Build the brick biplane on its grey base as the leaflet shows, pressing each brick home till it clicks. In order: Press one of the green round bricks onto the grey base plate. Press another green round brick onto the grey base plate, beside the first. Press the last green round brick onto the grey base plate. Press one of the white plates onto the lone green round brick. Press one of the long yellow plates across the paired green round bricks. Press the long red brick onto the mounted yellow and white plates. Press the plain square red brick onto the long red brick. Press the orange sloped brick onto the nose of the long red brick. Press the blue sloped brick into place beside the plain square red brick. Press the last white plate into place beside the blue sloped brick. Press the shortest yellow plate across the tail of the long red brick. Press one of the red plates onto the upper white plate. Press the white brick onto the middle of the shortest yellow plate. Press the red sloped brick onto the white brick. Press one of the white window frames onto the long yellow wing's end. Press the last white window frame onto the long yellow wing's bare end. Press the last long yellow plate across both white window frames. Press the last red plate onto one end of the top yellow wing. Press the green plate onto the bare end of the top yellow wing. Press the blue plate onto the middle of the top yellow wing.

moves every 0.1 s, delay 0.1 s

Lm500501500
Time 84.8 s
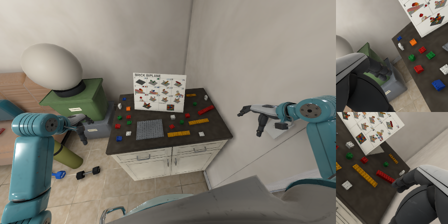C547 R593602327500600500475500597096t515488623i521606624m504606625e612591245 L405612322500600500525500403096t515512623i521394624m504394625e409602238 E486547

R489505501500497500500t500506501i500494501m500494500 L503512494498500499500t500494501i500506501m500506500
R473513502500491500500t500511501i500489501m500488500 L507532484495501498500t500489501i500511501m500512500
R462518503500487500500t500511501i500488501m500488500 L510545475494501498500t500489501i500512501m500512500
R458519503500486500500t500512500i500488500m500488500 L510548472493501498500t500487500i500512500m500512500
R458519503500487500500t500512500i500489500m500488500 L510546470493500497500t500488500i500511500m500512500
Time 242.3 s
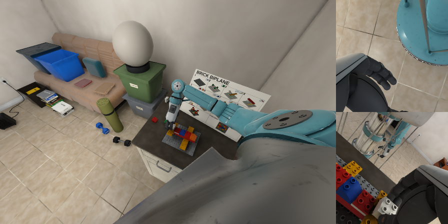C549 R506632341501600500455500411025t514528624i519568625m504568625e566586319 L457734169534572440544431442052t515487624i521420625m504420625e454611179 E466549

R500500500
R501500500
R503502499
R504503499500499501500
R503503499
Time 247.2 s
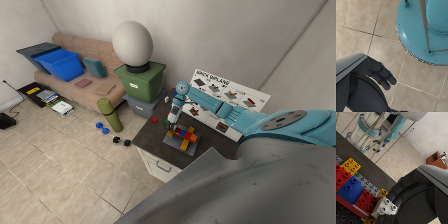C549 R507633340497600502447500415025t517527624i520567625m504567624e572587317 L457734169534572440544431442052t515487624i521420625m504420625e454611179 E466549

R500502499t504534486
R500502499
R500502500t503533487m500491497
R499502501
R500502500
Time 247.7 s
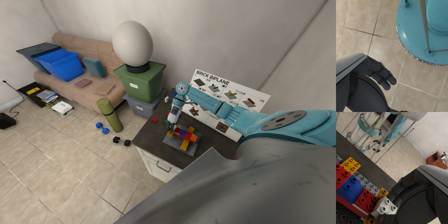C549 R507634340497600502447500415025t517527624i520567625m504567625e571587317 L457734169534572440544431442052t515487624i521420625m504420625e454611179 E466549

R502502498
R501502499t502532487i500478492
hold
R500503501
hold
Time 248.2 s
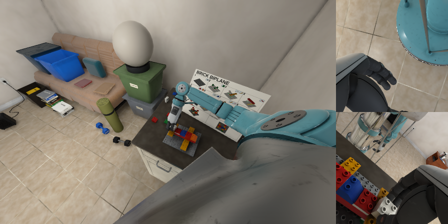C549 R507634340496600502447500415025t516527624i520567625m503567625e572587317 L457734169534572440544431442052t515487624i521420625m504420625e454611179 E466549

Rt502531488
R500504500i500479492
hold
Rt501531488
R500503500t501532487i500478492
R500501500t501533487
R501499500500499501500
R501499500500493501500
R501499499500487500500
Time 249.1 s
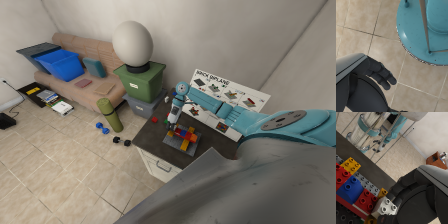C549 R507633340496600502448500415026t515527624i522567625m504568625e572587316 L457734169534572440544431442052t515487624i521420625m504420625e454611179 E466549

R500499499500489500500t504533487m501489496
hold
R500500500
hold
hold
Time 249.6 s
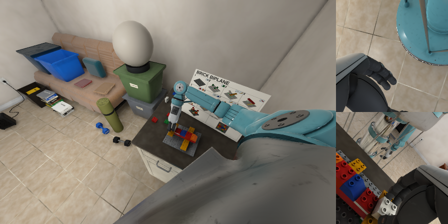C549 R508633340495600502459500409026t514527624i522567625m505568625e570587318 L457734169534572440544431442052t515487624i521420625m504420625e454611179 E466549

Rt505534486i498477491m500488495
hold
R500501500
R500502500
R500502500t505535485
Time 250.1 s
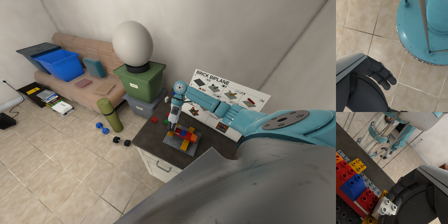C549 R508633340495600502459500409026t514527624i521567625m504568625e570587318 L457734169534572440544431442052t515487624i521420625m504420625e454611179 E466549

R499502499
hold
R500502500
R502502501
hold
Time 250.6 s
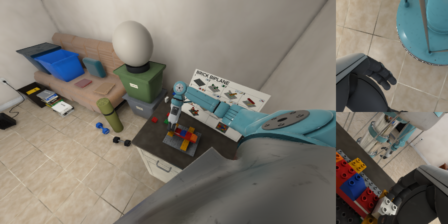C549 R507634340495600502459500409025t514527624i521567625m504568625e569587318 L457734169534572440544431442052t515487624i521420625m504420625e454611179 E466549

R500502500
hold
R500503500
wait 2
R500501500
R501499500500501501500
R501499500500504501500
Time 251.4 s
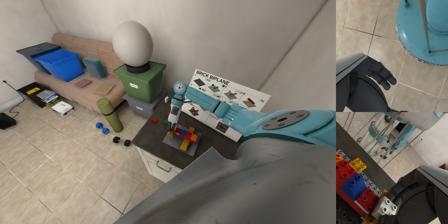C549 R508634340495600502459500409025t514527624i521567625m504568625e569587318 L457734169534572440544431442052t515487624i521420625m504420625e454611179 E466549

R500499499500506500500
R500499499500505500500
hold
Rt506536485i499476491m500488495
hold
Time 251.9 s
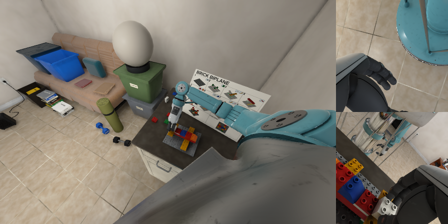C549 R508633339495600502453499412025t514527624i521567625m504568625e572587317 L457734169534572440544431442052t515487624i521420625m504420625e454611179 E466549

hold
hold
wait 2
R500501500
hold
R500502500
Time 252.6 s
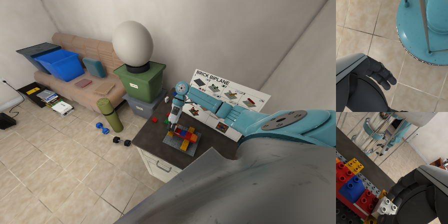C549 R508633339495600502453499412025t516527624i521567625m504568624e572587317 L457734169534572440544431442052t515487624i521420625m504420625e454611179 E466549

R500502501
R500502500
R501502499
R500501500
R499501501
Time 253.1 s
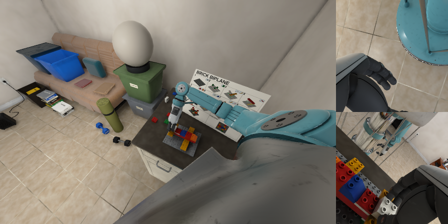C549 R508634340495600502453499412025t515527624i521567625m504568624e571587317 L457734169534572440544431442052t515487624i521420625m504420625e454611179 E466549

hold
R500501500
R500502500
R500503500
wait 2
R500505500
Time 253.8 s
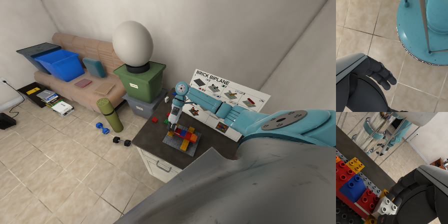C549 R508634340495600502453499412025t515527624i521567625m504568624e571587317 L457734169534572440544431442052t515487624i521420625m504420625e454611179 E466549

R500508500
R500510500
R500510500
R501512500500500500500
R501515500t504537484m500488496
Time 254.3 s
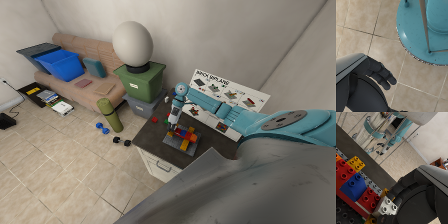C548 R507635340494600503453500412025t515527624i521567625m504567624e571587317 L456734169534573440544431442052t515487624i521420625m504420625e454611179 E466549

R501515500500500500500
Rt504538483i499475491
hold
hold
R501507500500500500500t502521493i500487496m501494498
R501502500t501500500i500499500m500499500
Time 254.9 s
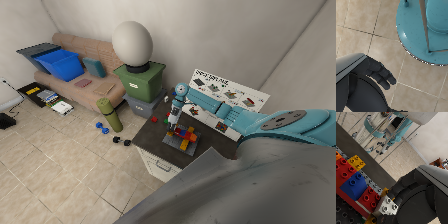C548 R508635340493600503454499411026t515527624i521567625m504567624e571588317 L457734169534573440544431442052t515487624i521420625m504420625e454611179 E466549

R500501500t500499500i500501500m500501500
R500500500t500499500i500501500m500501500
R501493500t500499500i500502500m500502500
R500485500500501500500t500498500i500502500m500503500
R499483501500508500500t500490499i500509500m500510500
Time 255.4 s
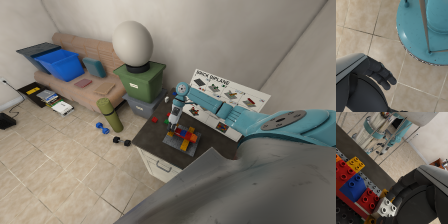C549 R508632340493600503453499412031t515524624i521570625m504570624e572587317 L457734169534572440544431442052t515487624i521420625m504420625e454611179 E466549

R497486502500515500500t500488500i500512500m500512501
R496491504499518499500t500491500i500509500m500508501
R494493506499519499500
R492496506499519499500
R491498507499519499500
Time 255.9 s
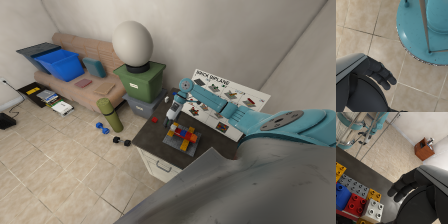C549 R505627342496600504428500431053t515513624i521580625m504581625e576587315 L457734169534572440544431442052t515487624i521420625m504420625e454611179 E466549

R491499507499519499500
R492500507499519499500
R492501507499519499500
R491500507499520500500
R491500507498520500500
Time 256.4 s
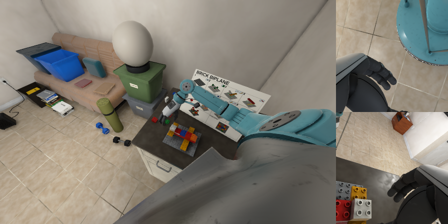C549 R501627345499600502410500457053t515513624i521580625m504581625e576588314 L457734169534572440544431442052t515487624i521420625m504420625e454611179 E466549

R492500507498519500500
R492500507499519500500
R491500508499519500500
R491500508499519500500e495508494
R492500507499519500500
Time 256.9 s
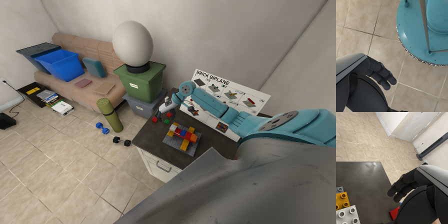C549 R496627350499600499400499494053t515513624i521580625m504581625e575591311 L457734169534572440544431442052t515487624i521420625m504420625e454611179 E466549

R492500506498519500500
R492500507498519500500
R492500508499519500500
R492500508499519500500
R492500507499520501500
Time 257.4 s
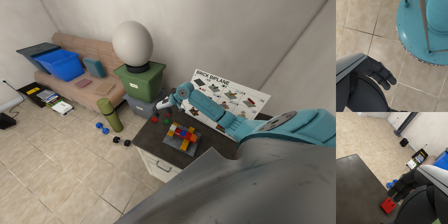C549 R492627353499600496404500529053t515513624i521580625m504581625e572595308 L457734169534572440544431442052t515487624i521420625m504420625e454611178 E466549

R492500507499520501500
R492501507499519501500
R492501507499519501500
R492501507498519501500
R492501506498519501500
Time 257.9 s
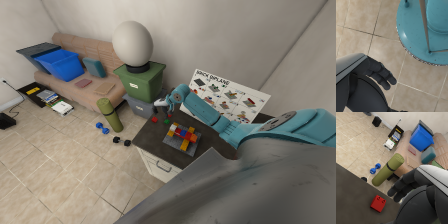C549 R488627357495600495421500561053t515513624i521580625m504581625e566599305 L457734169534572440544431442052t515487624i521420625m504420625e454611178 E466549

R492502507499519501500
R492503507500519501500
R492504506499519501500
R492504506499519501500
R493504506500519501500
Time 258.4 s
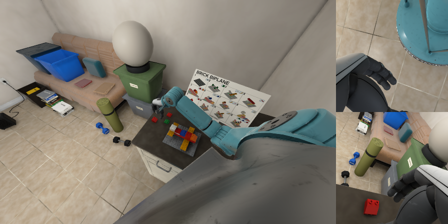C549 R483629360491599495447500585053t515513624i521580625m504581625e556603301 L457734169534572440544431442052t515487624i521420625m504420625e454611178 E466549

R493505506500519501500
R493506506500520501500
R494507505499520501500
R494507505500519502500
R494507505500519502500e483502495
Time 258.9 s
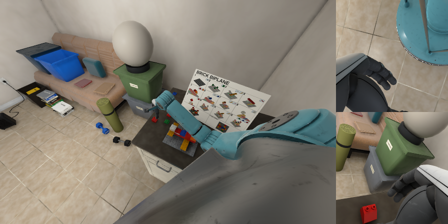C549 R480632363487599498480500598053t515513624i521580625m504581625e546606297 L457734169534572440544431442052t515487624i521420625m504420625e454611178 E466549

R495508504500519501500e490498503
R495509503500519501500e493496507
R496510503500519501500e492496506
R496510503500519502500e491496506
R497510502500519502500e493495508
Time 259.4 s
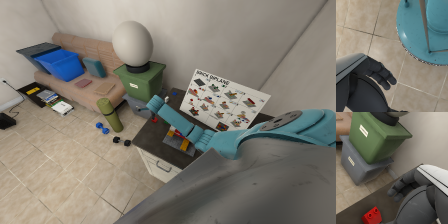C549 R477637365485599502515500599053t515513624i521580625m504581625e541604299 L457734169534572440544431442052t515487624i521420625m504420625e454611179 E466549

R498510501501519502500e493494510
R499512501501519501500e492494508
R499512500500517501500e491495506
R499508500500510501500e494497503
hold
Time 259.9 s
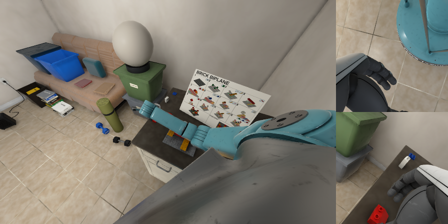C549 R476642366484598508543500590053t515513624i521580625m504581625e537602303 L457734169534572440544431442052t515487624i521420625m504420625e454611179 E466549

R501500500
R501500500500500500500
R501501500500500501500
R502502499503500507500
R503504498506500513500
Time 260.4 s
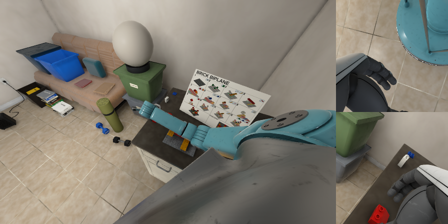C549 R476642366482598509544500590053t515513624i521580625m504581625e537602303 L457734169534572440544431442052t515487624i521420625m504420625e454611179 E466549

R502509499505500510500
R501513500502500504500
R499515500
R500516500
R500510500
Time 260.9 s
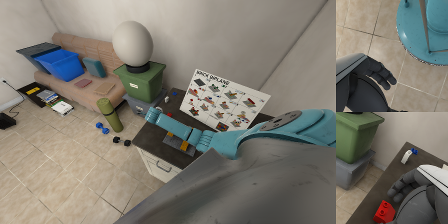C549 R477648366471595514544500590053t515513624i521580625m504581625e543605298 L457734169534572440544431442052t515487624i521420625m504420625e454611179 E466549

hold
R500500500
hold
Rt500504500i500497500m500497500
Rt500510500i500492500m500492500
Rt500513500i500488500m500488500
Rt500511500i500489500m500488500
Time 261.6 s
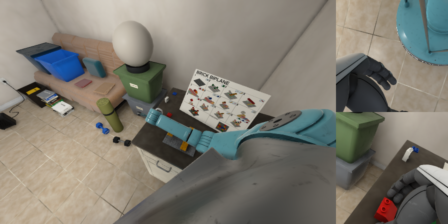C549 R477650366471595514544500590043t515518624i521576625m504576625e542605298 L457734169534572440544431442052t515487624i521420625m504420625e454611179 E466549

Rt500510500i500490500m500490500
Rt501507498i500496499m500497499
Rt502522493i499488496m501494497
Rt504536485i499479492m501490495
Rt504537484i499477491m501488495
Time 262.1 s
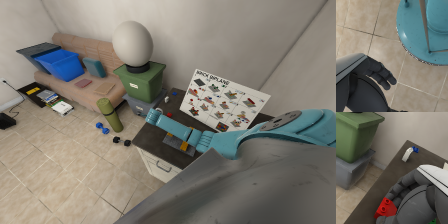C549 R477650366471595514544500590027t516527624i521568625m504568625e542605298 L457734169534572440544431442052t515487624i521420625m504420625e454611179 E466549

Rt504537484i499474491m500485495
Ri499474490
hold
hold
R500486500t504536485i498476491m501486495
